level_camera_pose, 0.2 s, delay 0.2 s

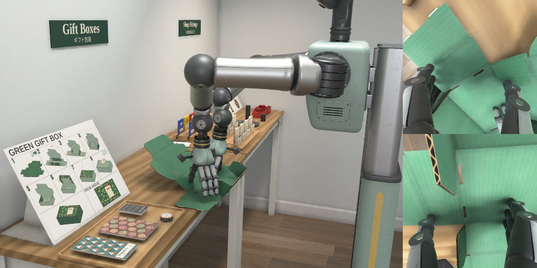R 60 610 1722, -13 99 3, -35 -2 -94, 126, tips 0 -76 144, 23 75 146, 0 74 147, -23 74 147. L 7 591 1527, -1 100 -1, -48 0 88, 126, tips 0 75 145, 23 -74 147, 0 -74 147, -23 -74 147. Base. Camera 1408, 0 25 97, 100 -2 0
R515652680487599503465498406126t500500500i500500500m500500500r500500500 L502648632499600499452500588126t500500500i500500500m500500500r500500500 B500500500

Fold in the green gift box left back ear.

R515655681487599503464498407117t500511504i500487505r500499500 L503642625493600502428493569117t500492500i500509500m500507500r500508500
